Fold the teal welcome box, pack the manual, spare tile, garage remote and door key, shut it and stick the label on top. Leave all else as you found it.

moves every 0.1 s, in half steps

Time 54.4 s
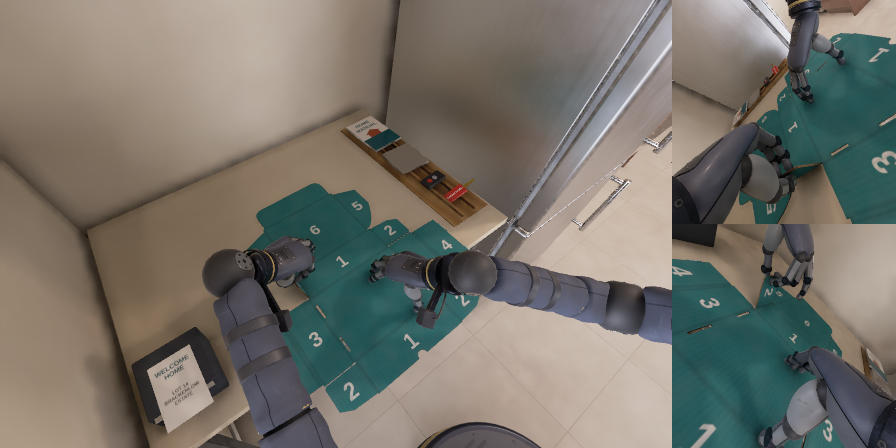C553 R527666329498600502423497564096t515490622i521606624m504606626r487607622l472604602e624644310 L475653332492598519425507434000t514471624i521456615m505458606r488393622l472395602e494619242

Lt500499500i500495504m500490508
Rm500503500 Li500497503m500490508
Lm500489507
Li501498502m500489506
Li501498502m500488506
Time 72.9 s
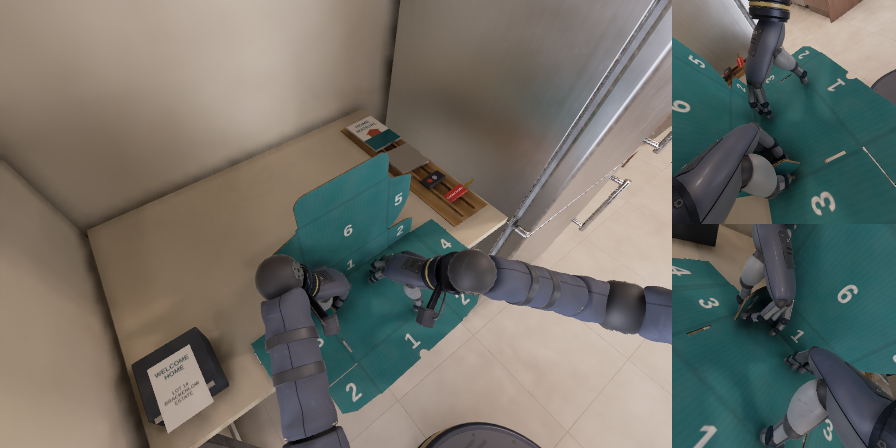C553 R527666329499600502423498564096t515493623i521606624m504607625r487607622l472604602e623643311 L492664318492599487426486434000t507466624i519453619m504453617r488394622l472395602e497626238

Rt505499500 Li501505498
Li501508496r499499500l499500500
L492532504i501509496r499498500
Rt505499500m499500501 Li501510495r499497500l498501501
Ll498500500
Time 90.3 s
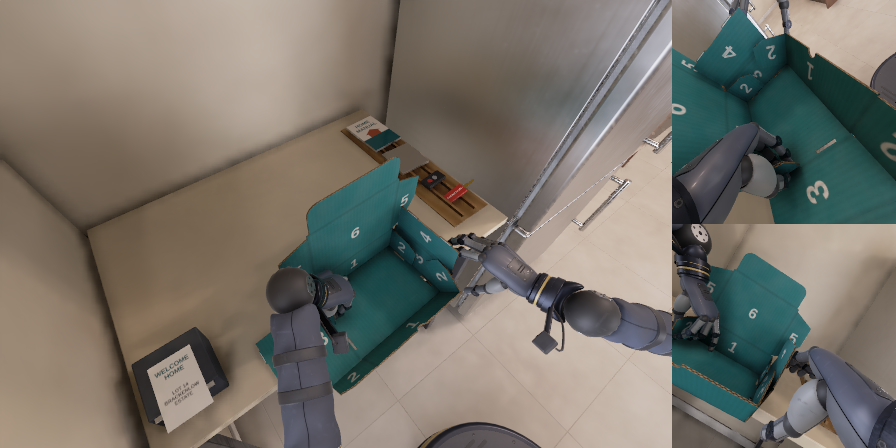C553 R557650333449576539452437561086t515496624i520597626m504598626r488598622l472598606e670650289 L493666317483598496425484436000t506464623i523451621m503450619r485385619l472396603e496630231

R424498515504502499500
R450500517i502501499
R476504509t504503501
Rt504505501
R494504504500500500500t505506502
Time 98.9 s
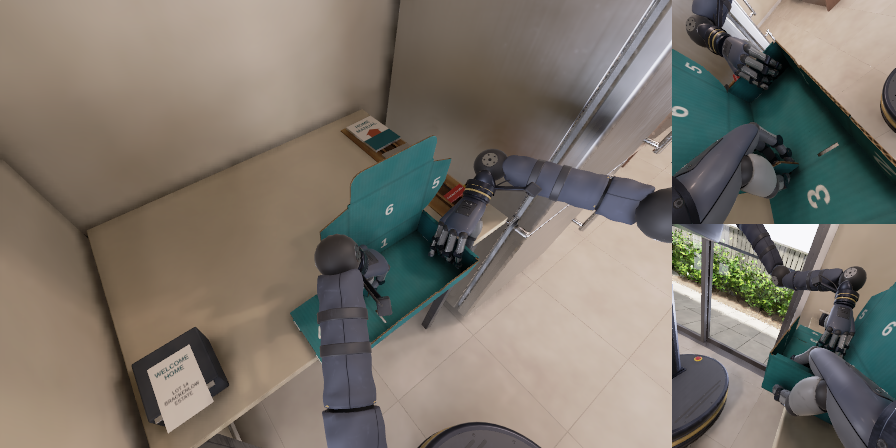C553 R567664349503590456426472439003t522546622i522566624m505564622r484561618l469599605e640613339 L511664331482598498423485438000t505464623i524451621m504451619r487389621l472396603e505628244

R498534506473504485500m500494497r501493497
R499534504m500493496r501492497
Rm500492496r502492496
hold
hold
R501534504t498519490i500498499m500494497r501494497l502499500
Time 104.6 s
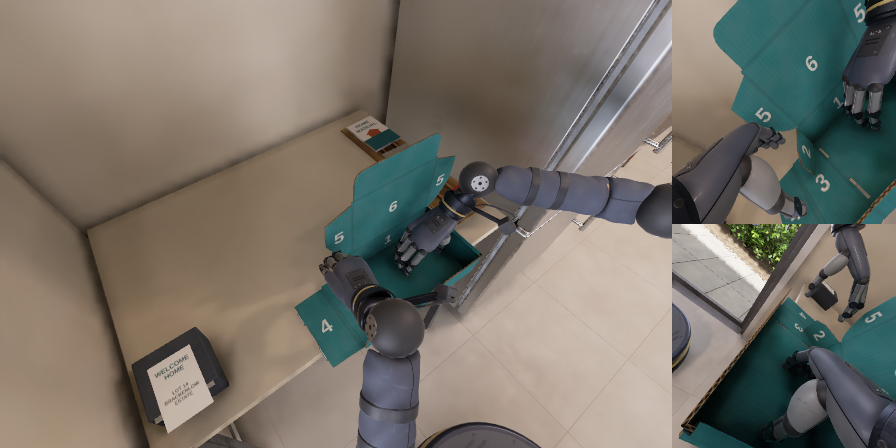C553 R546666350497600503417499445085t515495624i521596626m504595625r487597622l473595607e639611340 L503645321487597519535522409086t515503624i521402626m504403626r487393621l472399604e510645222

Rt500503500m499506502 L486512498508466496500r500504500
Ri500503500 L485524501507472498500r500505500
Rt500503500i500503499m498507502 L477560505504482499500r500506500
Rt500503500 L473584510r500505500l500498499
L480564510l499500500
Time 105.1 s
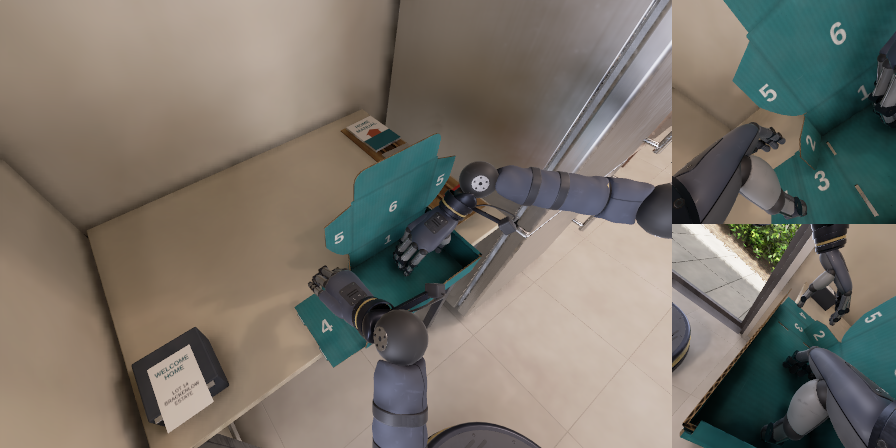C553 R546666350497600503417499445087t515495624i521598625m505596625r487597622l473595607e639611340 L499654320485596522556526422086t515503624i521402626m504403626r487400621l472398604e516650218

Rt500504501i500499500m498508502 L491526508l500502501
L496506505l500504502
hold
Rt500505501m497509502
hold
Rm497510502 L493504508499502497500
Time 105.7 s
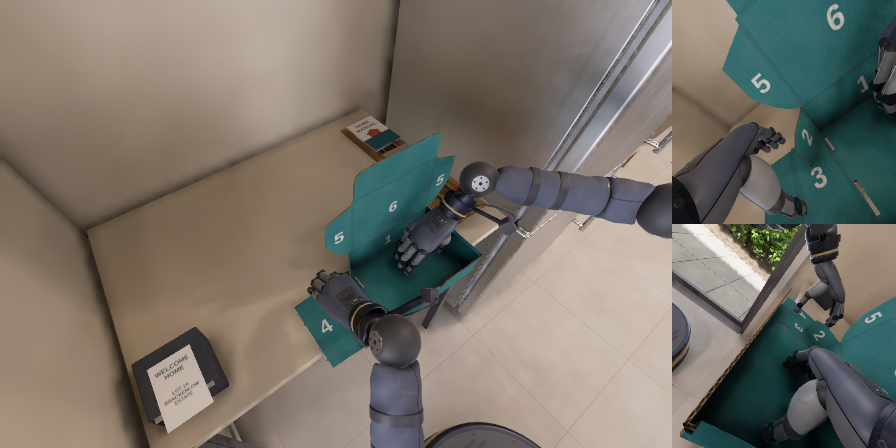C553 R546666350497600503417499445086t515495624i521598625m504596625r487597622l473595607e639611340 L498659321484596522556527422086t515504624i521402626m504403626r487402621l472401605e516650217

L490506518499504497500
Rt500505501 L507508517498504499500
Rm497511502 L546508507e504502501
Rt500506501 L573506503e506502502
L579504509e503498511
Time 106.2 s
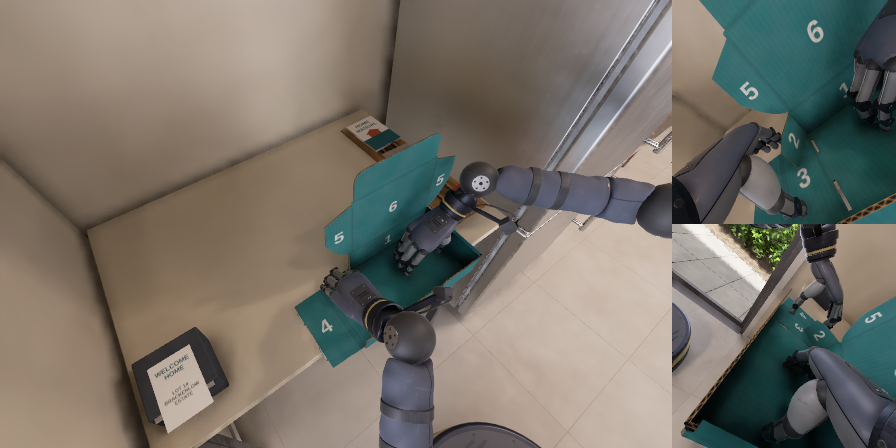C553 R546666350497600503417499445086t515496624i521598625m504596625r487597622l473595607e639611340 L506659322485597521554526420086t515504624i521402626m504403626r487402621l472401605e517650218

Rm497511501 L572504530e496488532
Rt501505501 L558506553e493478553
Rm497512501 L536506571i501501499e504478564
L514506578
L500506565
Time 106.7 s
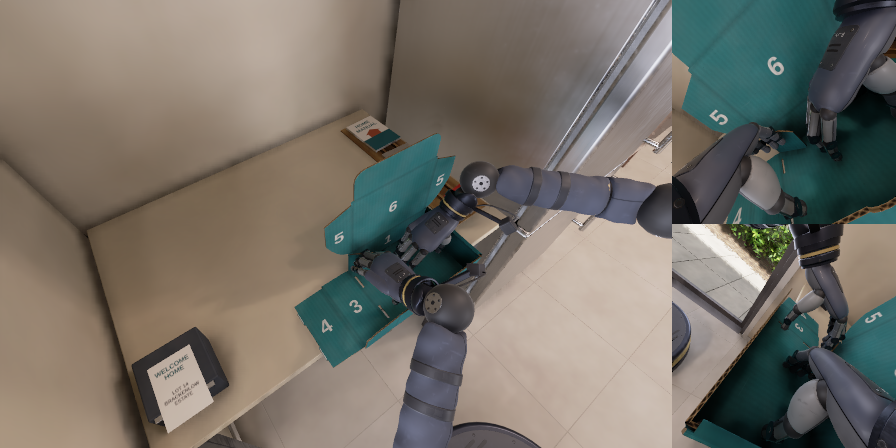C553 R546666350497600503417499445086t515496624i521598625m504597625r487597622l473595607e639611340 L520660335485597521554526420085t515504624i521404625m504403626r487402621l472401605e518645232

L495506534
Rt501505501m498512501
Lm501496499
L493488489
L488458460e474498477
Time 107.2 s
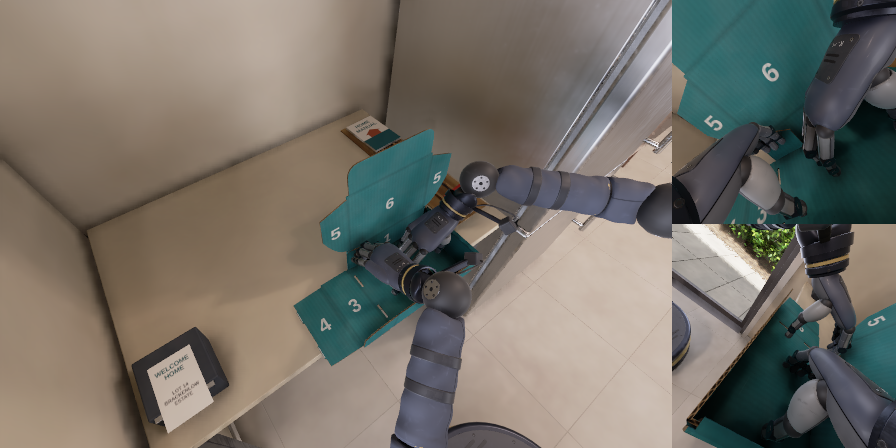C553 R546666350497600503416499445085t515497624i521598625m504597625r487597622l473595607e639611340 L520658338485597521554526420085t515504624i521403625m504403625r487402621l472401605e519644234

L478438440504502501500m501497499e453494464
Rt500504501m498512502 L465434438510502508500m500500501e450494452
L461442439513500511500e457500444
Rt500503501 L464454436515500511500
R501542498 L476478425510500508500m500501500
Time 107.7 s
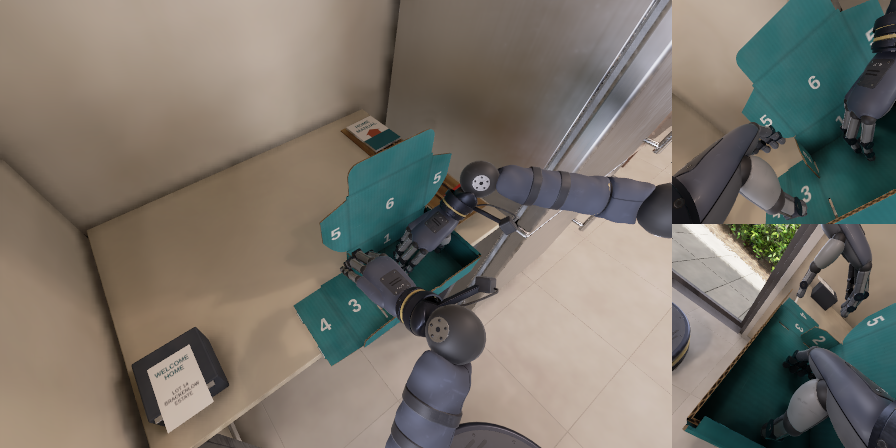C553 R546666350497600503416499445085t515497625i521598625m504597626r487597622l473595607e639611340 L513641321479593532552538423086t515504624i521403625m504402626r487402621l472401605e507644221

L494504416
L503540434500500500500
Rm499513500 L500578468
Rt500503500 L484576510e504506468
Rm499514500 L464538547e491492516
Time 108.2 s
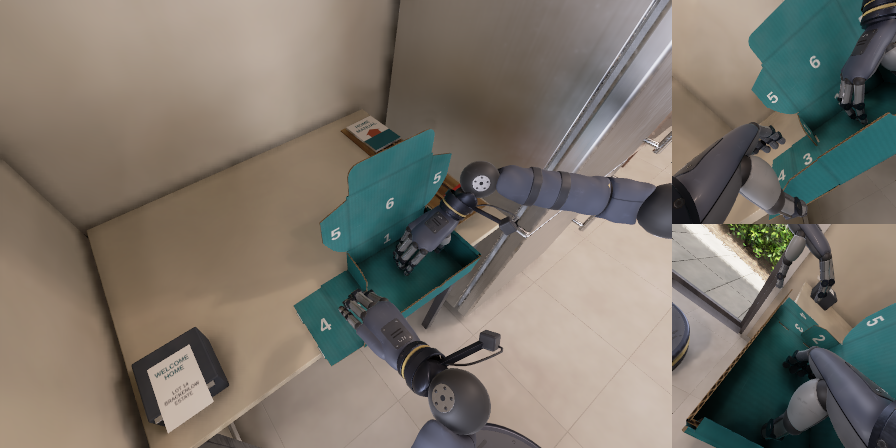C553 R546666350496600503416499445085t515497625i521598625m504596626r487597622l473595607e639611340 L513650307478591534551540424086t515504624i521403625m504403626r487402621l472401605e507647203

L457504572e490486551
L469498582e499488567
L490500581e511494571
Rt500502500 L514500578e523496573
Rm498514500 L539500567t501497501e531498565
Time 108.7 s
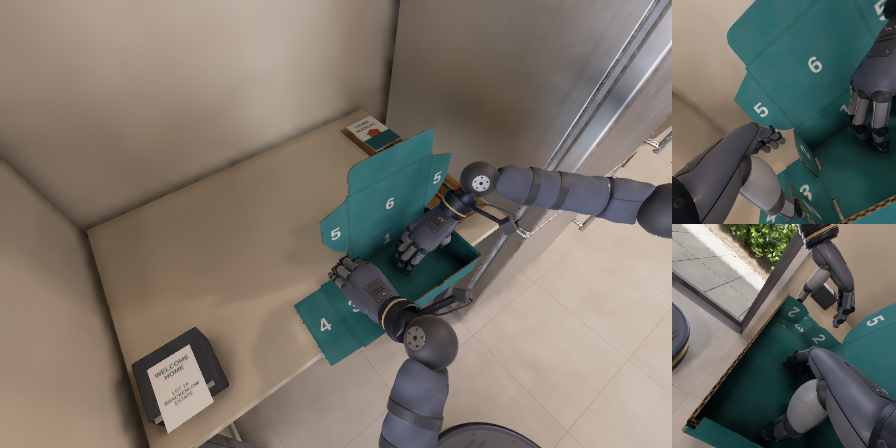C553 R546666350497600503416499445085t515497624i521598625m504597625r487597622l473595607e639611340 L509651327478592533551540424088t514506624i521403625m504403626r487402621l472401605e508645220

L560502549e529496554
L570504525t502497501e528502537
Rm498515500 L571506502e532512519
L555508493
L524508497t502501500
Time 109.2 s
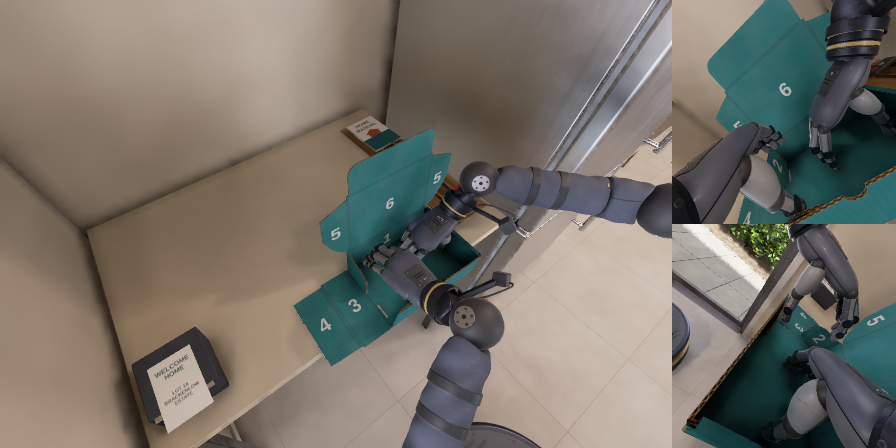C553 R546666350497600503416499445085t515497624i521598625m504597625r487597622l473596607e639611340 L526651331477591534551541424082t514500625i521403625m504403626r487402621l472401605e516646228

Rt499502501 L482508503
L440510504t503505499
Rm498515500 L410506498t501505499
L406502492e465492465
Rt499501500 L418496475t499501500e466494457
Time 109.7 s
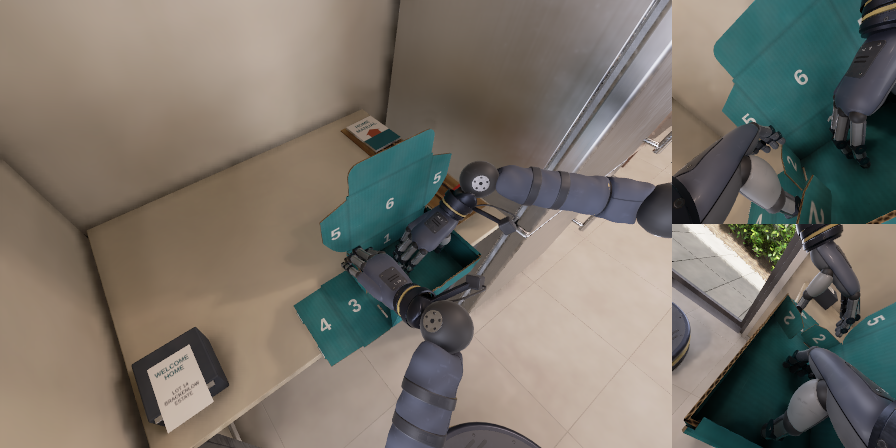C553 R546666350497600503416499445085t515497625i521598625m504597625r487597622l473596607e639611340 L514651330477592533551540424086t516504624i521403625m504403626r487402621l472401605e510645223

L436486452e461492445
L455482452t499499500
L476492477
Rm498516500
hold
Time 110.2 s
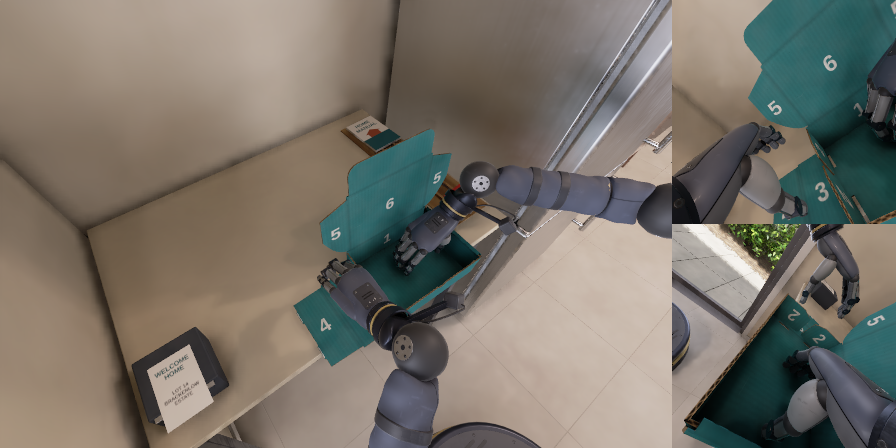C553 R546666350497600503416499445085t515497625i521598625m504597625r487597622l473596607e639611340 L503648321478591534551540424086t515504624i521403625m504403626r487402621l472401605e503643214

hold
Rt500500499
hold
L494506506
hold
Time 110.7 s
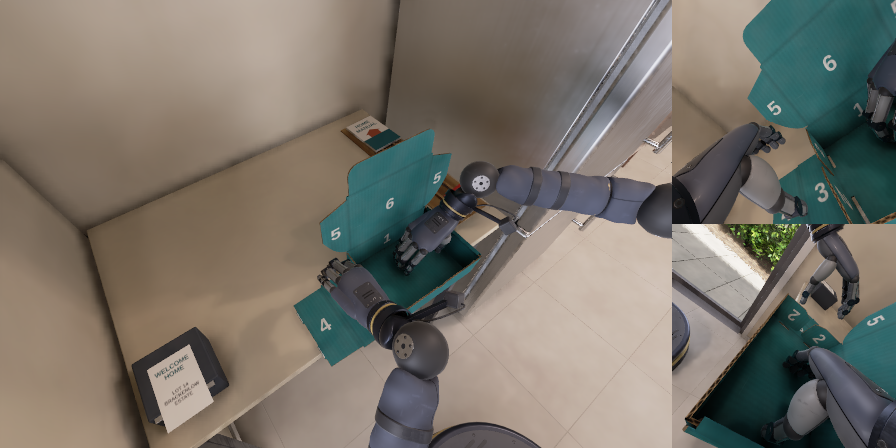C553 R546666350497600503416499445086t515496624i521598625m504597625r487597622l473596607e639611340 L503648321477591534551540424086t515504624i521403625m504403626r487402621l472401605e504643215

hold
Rt500500501
hold
L497508497
L511524468499504497500
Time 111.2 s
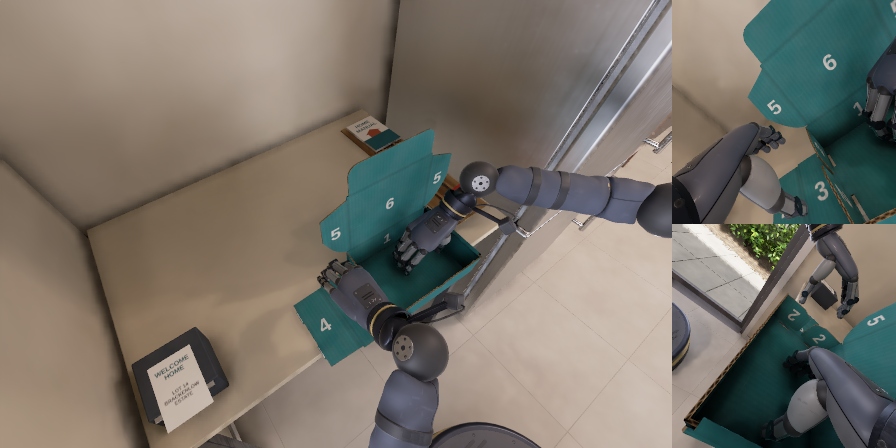C553 R546666350497600503416499445085t515497625i521598625m504597625r487597622l473596606e639611340 L503648320478591534551540424086t515504624i521403625m504403626r487402621l472401605e504643214

L524542434497508497500
Rt499500500 L529550417497510497500
L530550415496508499500e498502403
L532554420496508499500
L534558427497508497500
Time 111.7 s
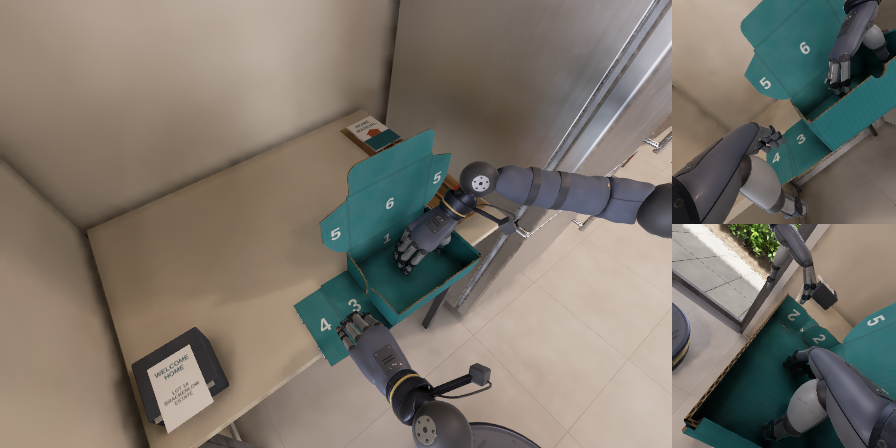C553 R546666350497600503416499445085t515497625i521598625m504597625r487597622l473596606e639611340 L512661297482592533545538419086t515504624i521403625m504403626r487402621l472401605e504645190

L534568440
L528580454
L514596475e528506459
L502602494e524508478
L490592511498500499500e521510501
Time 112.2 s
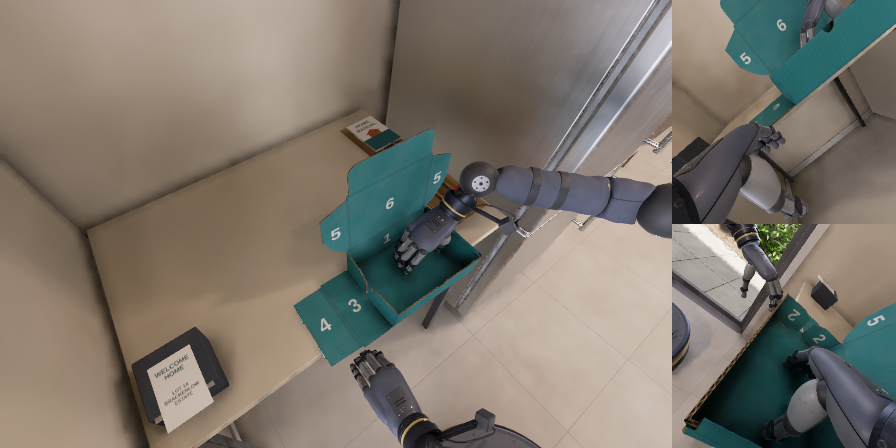C553 R546666350497600503416499445085t515497625i521598625m504597625r487597622l473596606e639611340 L518683288483593533544537419086t515504624i521403625m504403626r487402621l472401605e511646176

L481572525e514512515
Rt500499499 L470538541e500510532
L464506545e486504535
Rm499516500 L464470526503500499500e473488512
L470444503509502497500
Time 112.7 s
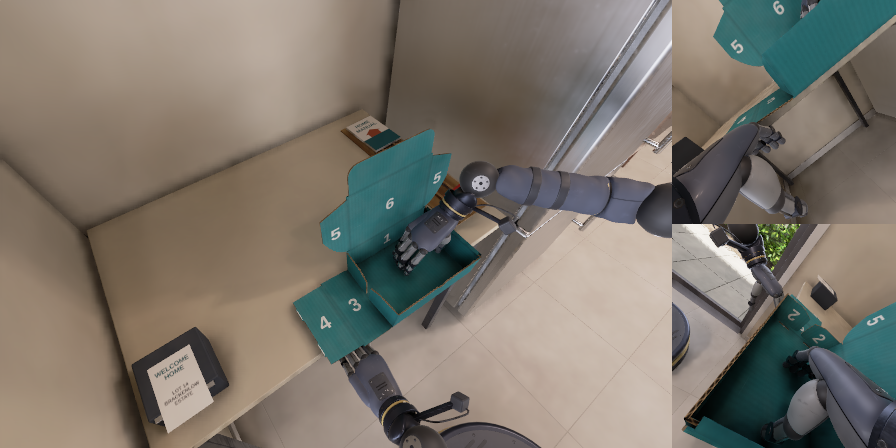C553 R546666350497600503416499445086t515496624i521598625m504597625r487597622l473596606e639611340 L511685296483592535544539419086t515504624i521403625m504403626r487402621l472401605e510647181

L472428501516506495500
L479428514518510495500
Rt499499500 L494432530520512498500
Rt499500501 L509438543521512501500i499498500r500497500
L522450549520510502500m500497499r500496500
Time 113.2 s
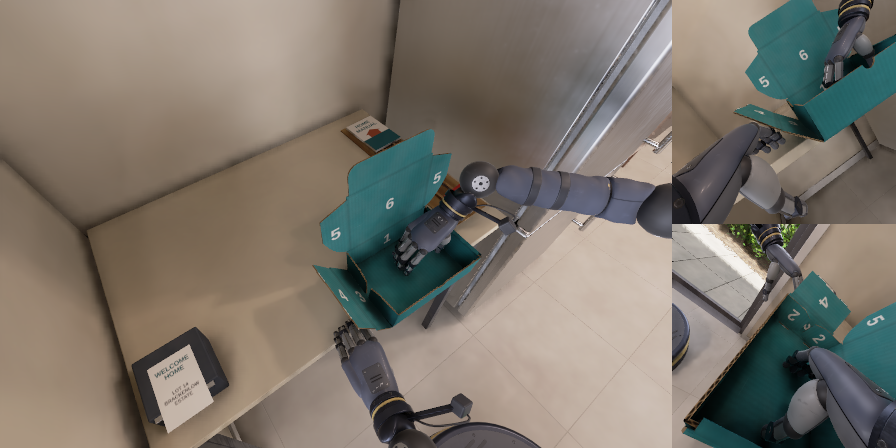C553 R545666350497600503416499445087t515496624i521598625m504599625r487597622l473596606e639611340 L510667301488585552537552424086t515504624i521403625m504403626r487402622l472401605e504643179

Rm498515500 L531462548518508504500m500499500e512516529
L536476545513508504500i500499501
Rt500504501i500498501m500501501 L534484543511506504500
Rt500511501i500494501m501493501 L520494528506504502500
Rt500520502i500490502m501488501 L506502513i501499500
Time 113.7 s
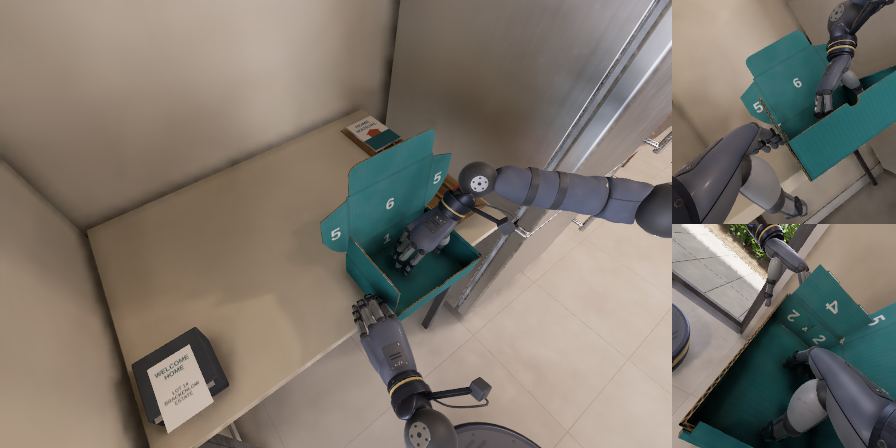C553 R545666350497600503416499445091t515495624i521597625m503606625r487597622l473597606e638611340 L518660310489578561532561428086t515504624i520404626m504402626r488402622l472401605e508647186

Rt501532501i500484502m501485501 L498504506i502498499
hold
Rt501524501i500488501m501492501 L498502506i502498499
Rt501517500i500490500 L498488506i502498499
Rt501510500i500493501m501497501 L501470509499502502500
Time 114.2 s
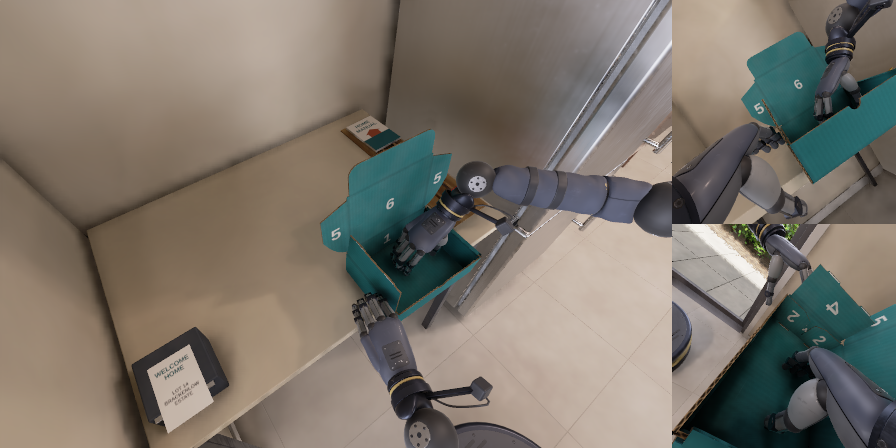C553 R545665349499600504416501445072t515508626i521593626m504597625r487597622l473597606e637610340 L518658310489578561532561428086t515504624i521403625m504402626r488402622l472401605e508647187

Rt501504500i500496501 L513456519495510509500
Rt500499499i500499500m500498500 L527452528489520515500
Rt500496500i500501500m500499500 L532468530484528511500i504495499
R511544504t500494500 L530494524481534506500i504495500
Rt500493500i500502500m501500500 L519510519480536502500i505498500
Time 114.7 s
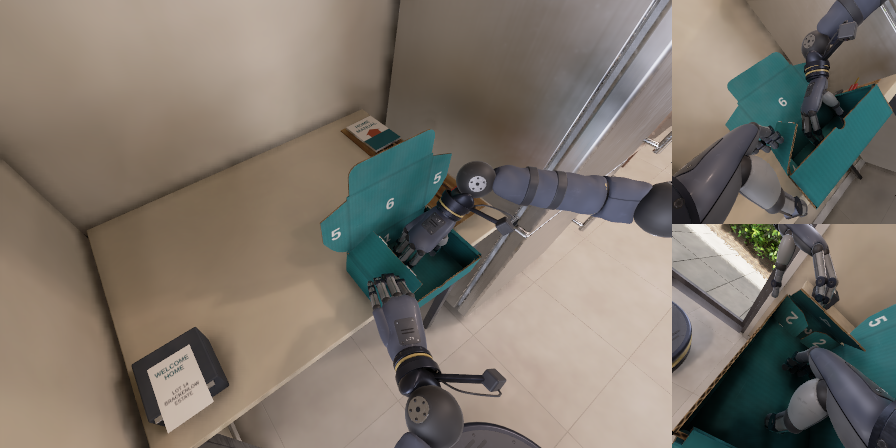C553 R545665349499600504416501445071t515508626i521593626m503596625r487597622l473597606e637610340 L525650314494584554511555417088t515504624i520399624m504402626r488402622l472401605e496640196

Rt500492499i500502499 L508514513481536500500
Rt500491499i500503499m500501500 L503514511483536501500i504502501
Rt500490499m500501500 L501514511483536501500i503503501
L498514512483536501500i501504501m500501500
L496512511485536501500
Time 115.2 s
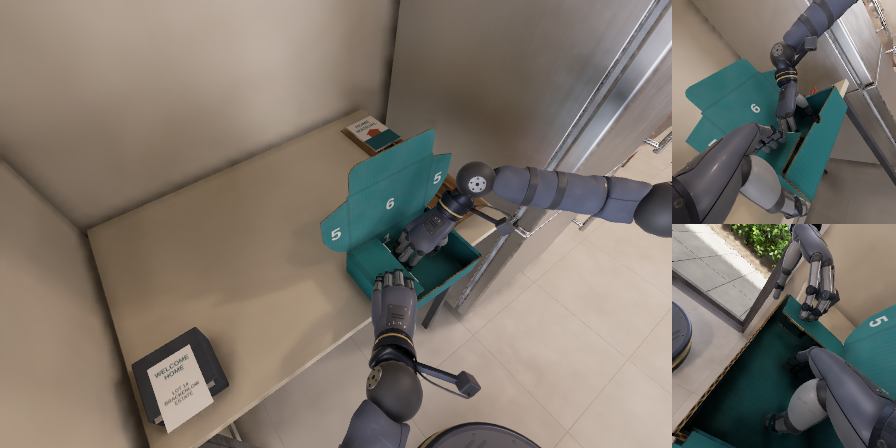C553 R545665349499600504416501445072t514508626i520593625m504596625r487597622l473597606e637610340 L526653315508591541481542411087t515504624i524401625m504401625r488402622l472401605e482623203

L494512511485536501500i499503501
L494512511485536501500m501502500e459410541
Rt501490499i501504500 L490512511487534502500i498501500e469414544
L486514512489534503500i498500500m501502500e483440539
L487514515491536501500e498480531
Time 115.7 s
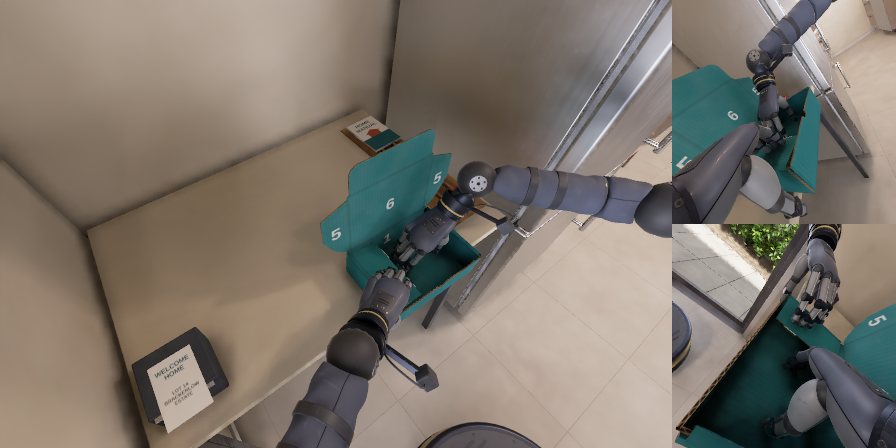C553 R545666350498600503416500445079t515502625i520595625m504598625r487597622l473597606e638611340 L524655316515594529455533417086t515504624i522404626m504402625r488402622l472401605e473603212

L487514513493536502500m500502500
L488514511491538501500
Rt500496500 L488516511489538501500
L490518511486536498500
L488520511484534497500m500501501
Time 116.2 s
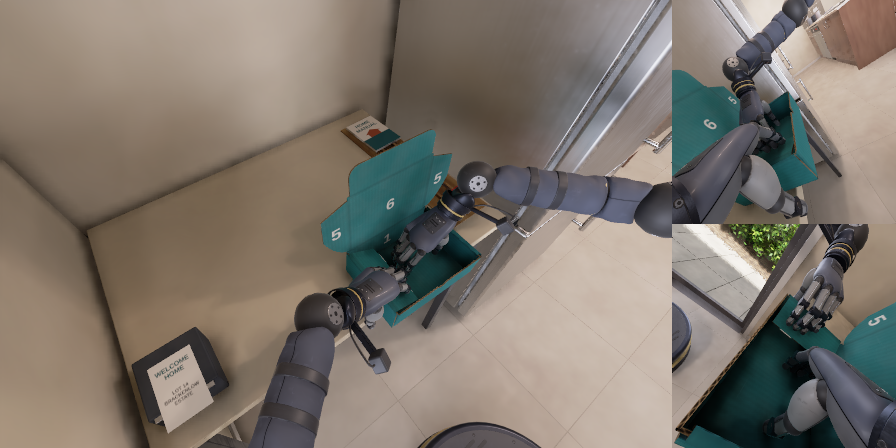C553 R545666350498600503416500445080t515501625i520595626m504598625r487597622l473597606e638611340 L521658318523596513428526436086t515504624i521403626m504403625r488402622l472401605e476606221

L491524510479530501500
L492526510475524505500i500500499
L495528509470518509500
L497528510468512515500m500502501
L497518510477506512500
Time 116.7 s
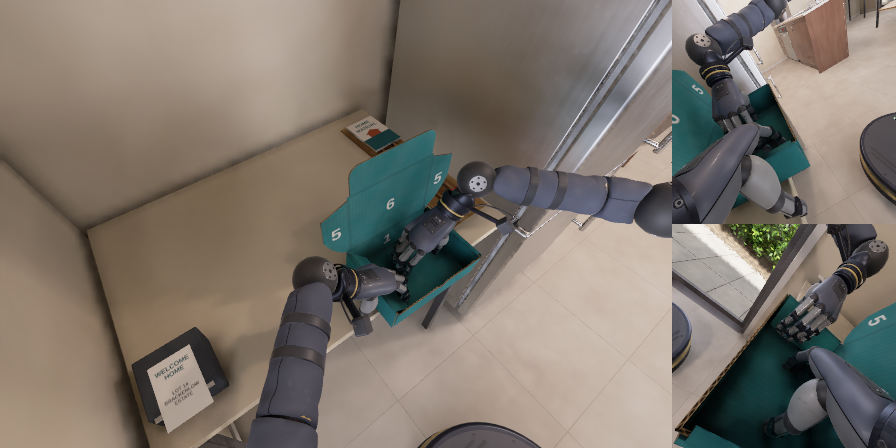C553 R545666350498600503416500445080t515501625i520595626m504597625r487597622l473597606e638611340 L520663318517598487416507446086t515504624i521403625m504402626r488402622l472401605e483605237

hold
Lm500502500
hold
Lt501495500i500506501m500499500r500506500
L498506506t502481500i500514501r499514501
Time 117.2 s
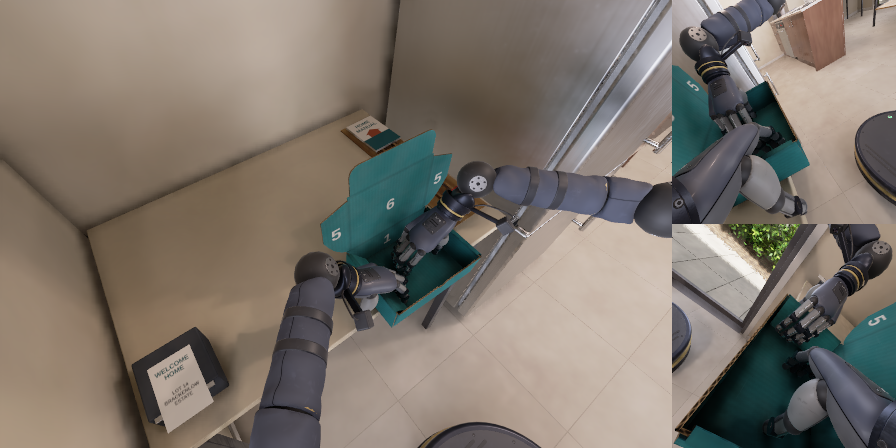C553 R545666350498600503416500445080t515501625i520595626m504597625r487597622l473597606e638611340 L520663318516598485416506446082t516500625i521405625m504402626r488404622l472401605e484604239

Lt503470501i501508501r500499500
Lt503471499i500496500m500513500r500496500
Lt503470495i500500499m499514500r501500499
Lt504470491i500514500m498507502r500514500
Lt504472489m499514498r498513501
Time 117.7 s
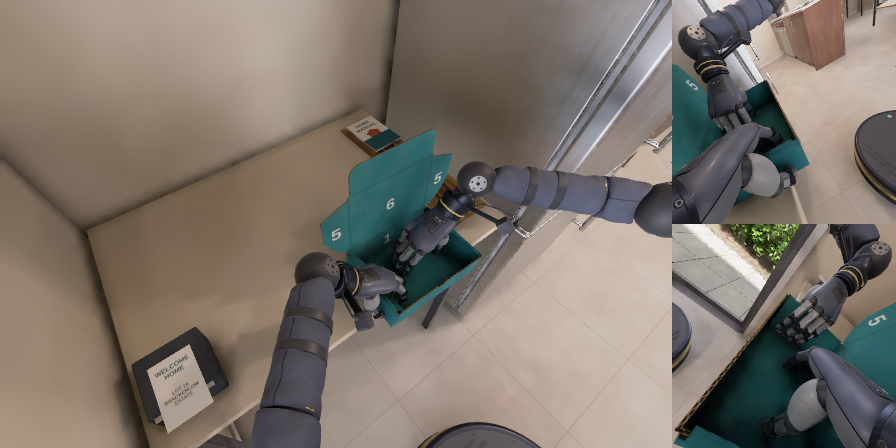C553 R545666350498600503416500445080t515501625i521595626m504597625r487597622l473597606e638611340 L520664318516598485416505446033t520460622i522414626m503411627r487413622l472401605e484604239

Lt503473488m500514498r497514499
Lt502474488m501514498r497514498
Lt501474487i499506500m501514497r498514498
Lt501474487r499514498
Lt500474487i500506500m501513497r500514497
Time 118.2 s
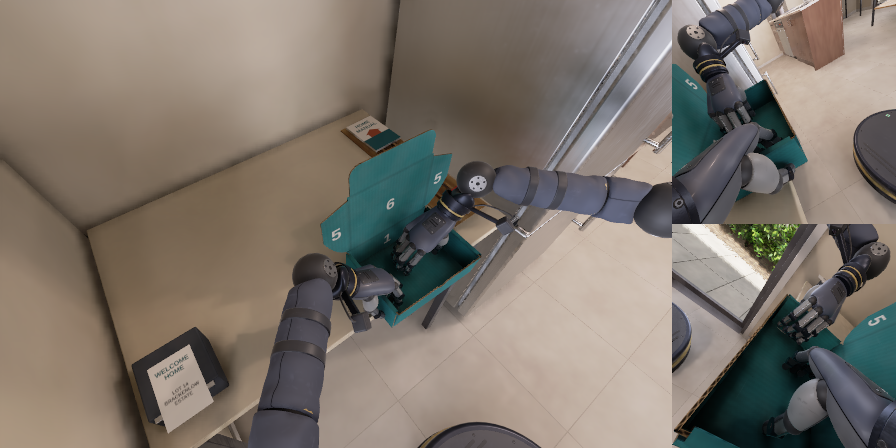C553 R545666350498600503416500445080t515501625i521594626m504597625r487597622l473597606e638611340 L519664317516598485416505447019t520456622i521422626m503422625r483423622l471402606e484604239

Li500507499m502513496
Lt501474486i500507499m502513496r500510498
hold
hold
hold
